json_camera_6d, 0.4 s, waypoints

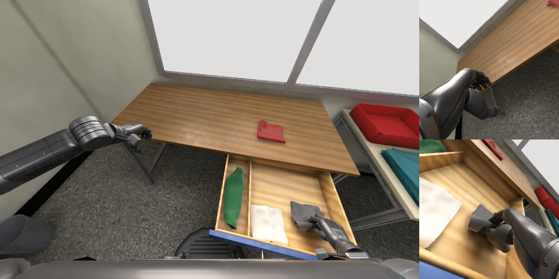R 423 375 570, 2 60 80, 21 -79 58, 0, tips 16 58 121, 21 73 125, 4 74 124, -13 71 122, -28 73 109. L -272 19 583, 2 59 81, -21 79 -58, 56, tips 15 -11 125, 21 -82 125, 4 -83 126, -13 -83 121, -27 -85 109. Base. Head 0 49. Camera 1446, 0 -66 -75
{"right": {"position": [0.423, 0.375, 0.570], "rotation": [-0.977, -0.160, 0.140, 0.212, -0.786, 0.581], "gripper": 0.000, "thumb": [0.016, 0.058, 0.121], "index": [0.021, 0.073, 0.125], "middle": [0.004, 0.074, 0.124], "ring": [-0.013, 0.071, 0.122], "little": [-0.028, 0.073, 0.109]}, "left": {"position": [-0.272, 0.019, 0.583], "rotation": [0.978, 0.157, -0.137, -0.208, 0.790, -0.576], "gripper": 0.056, "thumb": [0.015, -0.011, 0.125], "index": [0.021, -0.082, 0.125], "middle": [0.004, -0.083, 0.126], "ring": [-0.013, -0.083, 0.121], "little": [-0.027, -0.085, 0.109]}, "base": [0.000, 0.000, 0.000], "head": [-0.001, 0.849]}

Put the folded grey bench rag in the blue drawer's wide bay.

{"right": {"position": [0.423, 0.389, 0.568], "rotation": [-0.977, -0.163, 0.137, 0.213, -0.739, 0.639], "gripper": 0.000, "thumb": [0.017, 0.068, 0.115], "index": [0.021, 0.064, 0.124], "middle": [0.004, 0.070, 0.123], "ring": [-0.013, 0.070, 0.122], "little": [-0.028, 0.073, 0.109]}, "left": {"position": [-0.272, 0.019, 0.583], "rotation": [0.978, 0.157, -0.137, -0.208, 0.790, -0.577], "gripper": 0.056, "thumb": [0.015, -0.011, 0.125], "index": [0.021, -0.082, 0.125], "middle": [0.004, -0.083, 0.126], "ring": [-0.013, -0.083, 0.121], "little": [-0.027, -0.085, 0.109]}, "base": [0.000, 0.000, 0.000], "head": [-0.001, 0.848]}
